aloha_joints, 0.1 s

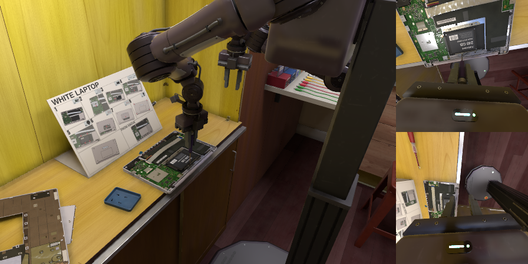R joints -21 5 -12 132 -1 -110 94, 322 -172 1047, 0 -1 -100, -99 -16 0, 32. L joints 57 16 -102 82 -64 -28 -45, 369 28 880, 0 0 -100, -29 -96 0, 15. Torso joints 936. Base. Camera -99 800 1501, 42 -73 -54, -85 -52 5
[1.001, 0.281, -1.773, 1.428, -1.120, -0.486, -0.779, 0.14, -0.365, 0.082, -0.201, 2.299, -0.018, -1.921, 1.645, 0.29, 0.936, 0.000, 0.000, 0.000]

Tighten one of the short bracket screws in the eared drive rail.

[0.933, 0.295, -1.681, 1.415, -1.155, -0.550, -0.392, 0.00, -0.365, 0.083, -0.202, 2.298, -0.018, -1.919, 1.645, 0.29, 0.937, 0.000, 0.000, 0.000]
